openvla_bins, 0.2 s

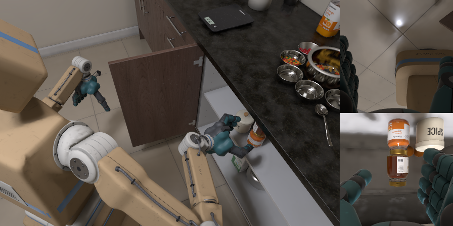R 286 99 984, 80 -6 59, -45 -71 54, 91, tips 0 -60 180, 43 57 184, 14 57 184, -14 57 184, -43 57 184. L -447 -59 1371, -3 69 73, 92 31 -26, 156, tips 0 97 180, 43 -93 183, 14 -93 183, -14 -93 183, -43 -93 183. Camera 1543, -2 -60 -80

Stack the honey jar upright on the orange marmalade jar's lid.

done
